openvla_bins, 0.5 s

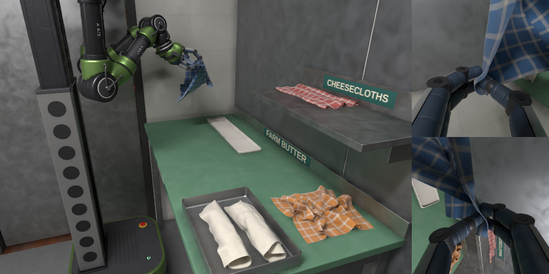R -30 -321 1214, 88 24 41, 36 -90 -24, 0, tips 0 -2 144, 12 7 146, -12 6 146. L -103 -405 1418, 88 24 41, -36 90 24, 0, tips 0 2 145, 12 -6 146, -12 -6 146. Base. Camera 1393, -1 -92 -39

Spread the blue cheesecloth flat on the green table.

128 128 128 128 128 128 0 128 128 128 128 128 128 128 128 128 128 128 128 128 128 128 0 128 128 128 128 128 128 128 128 128 128 128 128
